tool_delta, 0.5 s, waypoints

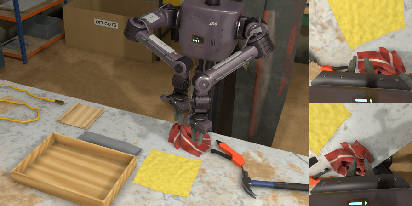R 147 1015 1493, 0 100 0, -53 0 85, 23. L 221 1023 1349, 0 100 0, -68 0 73, 23. Base. Camera 1114, 2 53 85, 100 -3 0

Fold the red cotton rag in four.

R454502511500500472500 L488500508500500564500 B500500500
